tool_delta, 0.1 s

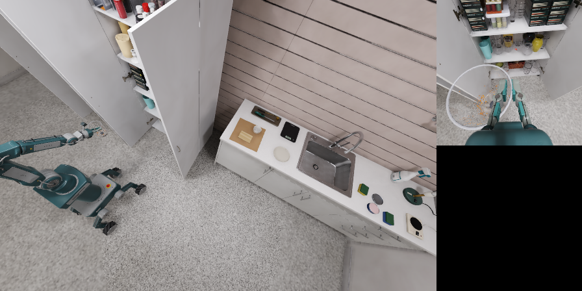R -834 1136 661, 47 44 77, 86 -1 -52, 7. Base. Camera 1721, 10 89 44, 99 -12 0

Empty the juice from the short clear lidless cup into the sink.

R500500500500500500493 B498433499
